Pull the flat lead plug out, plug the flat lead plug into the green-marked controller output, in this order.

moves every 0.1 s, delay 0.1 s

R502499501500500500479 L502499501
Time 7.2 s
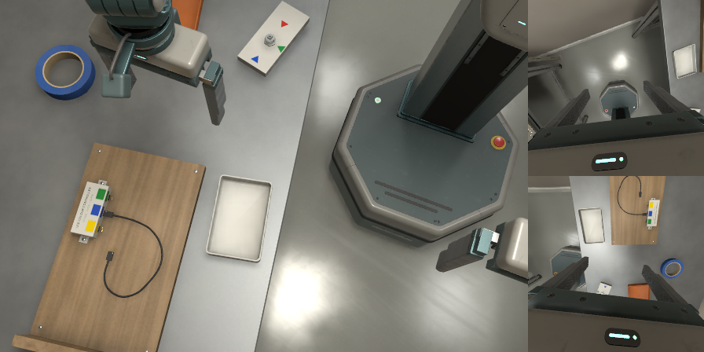C571 R468665333500600500407500537128e480590418 L572656268500600500407500537128e656603264

R499500499500503500500
R495503496500507500460
R488507491500512500500
R482512485500517500480
R476517481500521500500
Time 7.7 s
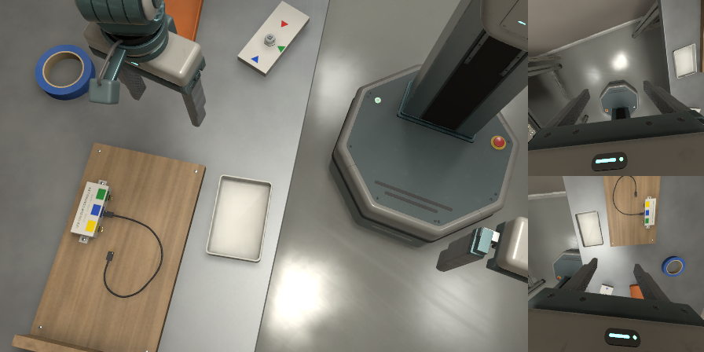C571 R464667330500600500412500547066e479590414 L572656268500600500407500537128e656603264

R474519479500523501479
R473521478500524501500
R473521479499524501500
R473522479499524501500
R474523480499523501500
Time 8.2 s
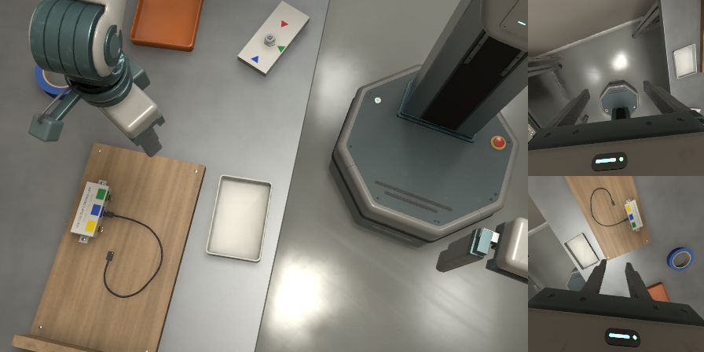C571 R452677321501600500434500575045e478590400 L572656268500600500407500537128e656603264

R475525480500523501500 L501499501
R476526480499523501500
R477527481499523501500
R478528482499523501500
R479530483499523501500
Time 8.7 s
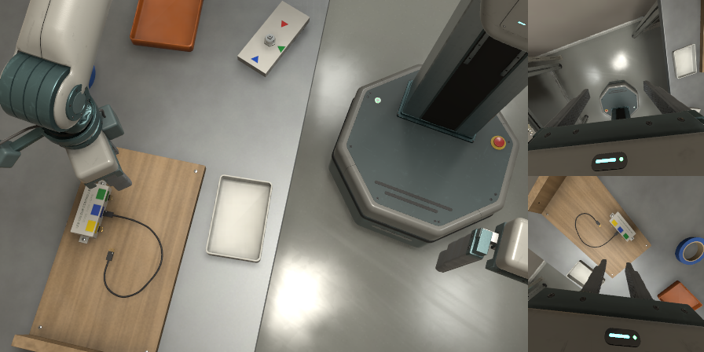C571 R441689313500600500463500593045e477596386 L572656268500600500407500537128e656603264

R481531484500523500500
R482533486500523501500
R485535488500523501500
R487536490499523501500
R490535492499523501500
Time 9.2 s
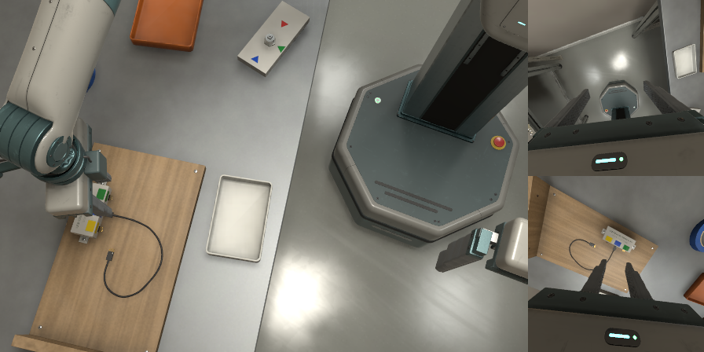C571 R434703306500600501496499600045e476604374 L572656268500600500407500537128e656603264

R493532495499521501500
R496528497499518501500
R499522499499513500500
R500515500e501510488
R501509500500503500500e501508490
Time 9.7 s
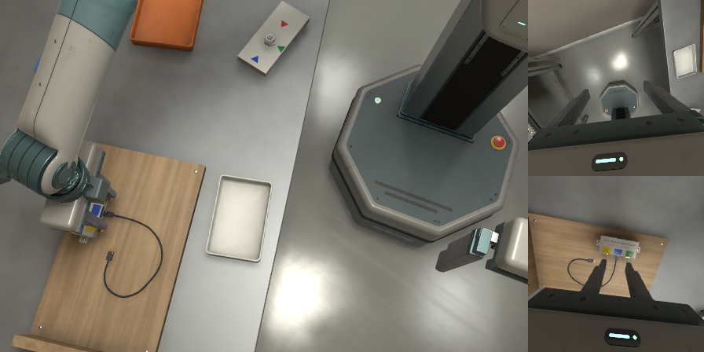C571 R431716305500600500521500598045e475611369 L572656268500600500407500537128e656603264

R501504500
hold
hold
R502499501
hold
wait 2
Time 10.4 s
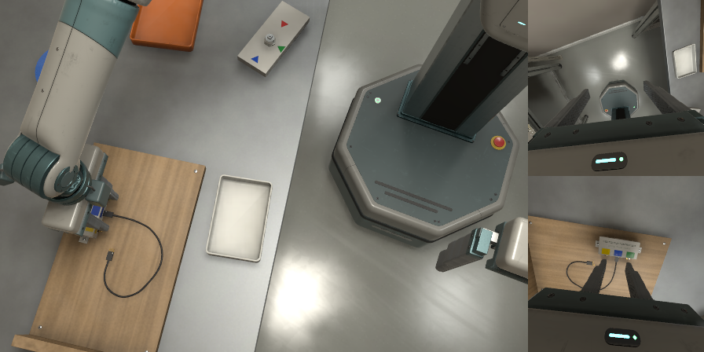C571 R431717305500600500521500598045e475611368 L572656268500600500407500537128e656603264

R501498501
hold
R502497501
R502496502
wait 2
R502499501
hold
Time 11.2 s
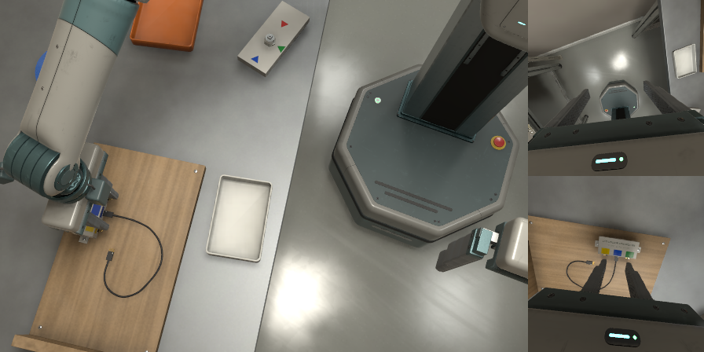C571 R431716305500600500521500598045e475611368 L572656268500600500407500537128e656603264

hold
R502504501500500500475
R501510501
R501516501
R501518500
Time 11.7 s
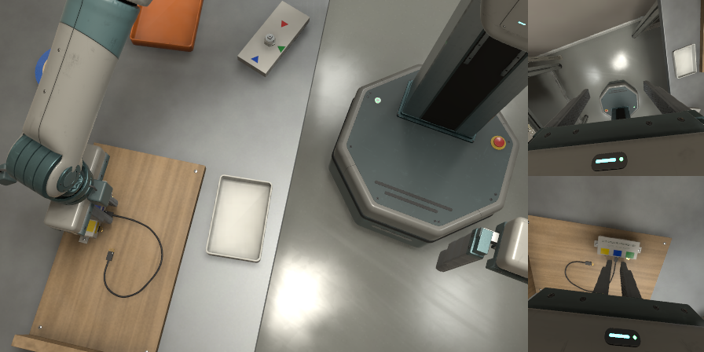C571 R431720305500600500521499598020e475613367 L572656268500600500407500537128e656603264

R501516501
R502513501
R501508501
R502504501
hold
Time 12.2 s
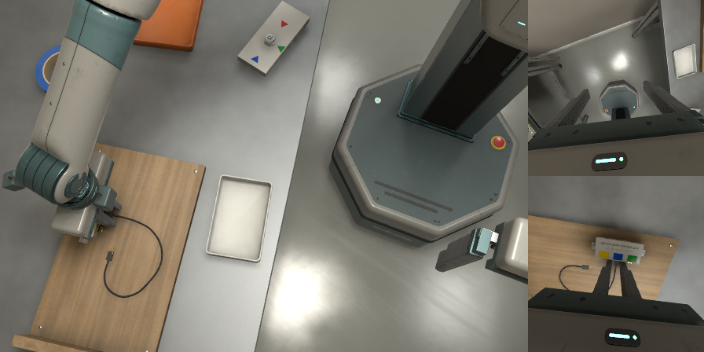C571 R431726305500600500521499598020e474616366 L572656268500600500407500537128e656603264

hold
R501498501500500501480
hold
hold
hold
